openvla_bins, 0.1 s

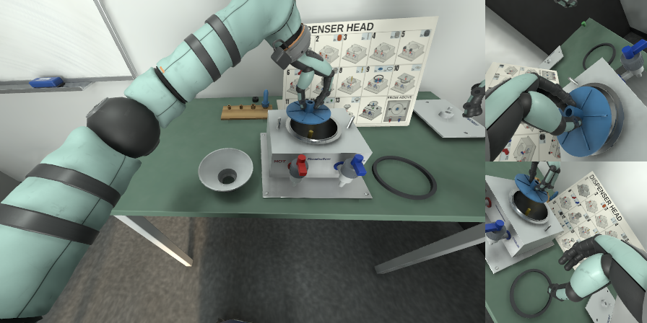R 369 -65 255, 5 67 74, -28 -71 65, 32, tips 12 17 104, 20 61 105, 5 61 106. L 152 -131 390, 9 66 74, -98 17 -4, 14, tips 13 -25 105, 20 -51 105, 6 -52 106. Base. Camera 389, -6 -66 -75

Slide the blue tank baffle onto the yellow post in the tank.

128 128 128 128 128 128 101 128 128 128 128 128 128 128 128 128 135 136 138 128 128 128 0 128 128 128 128 128 128 128 128 128 128 128 128
